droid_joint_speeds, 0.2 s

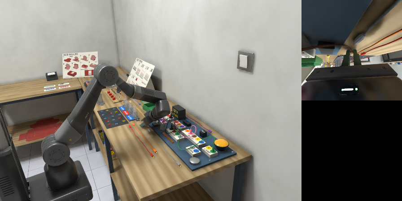R joints 1 50 66 43 88 56, 580 95 818, -27 69 -67, -93 -36 0, 10. Torso joints 314. Base. Camera 52 -1012 1483, 44 81 -38, 87 -49 -6

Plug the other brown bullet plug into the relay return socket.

[-0.17, -0.32, -0.09, -0.79, -0.05, 0.19, 1.00, 0.000, 0.000, 0.000, 0.00]
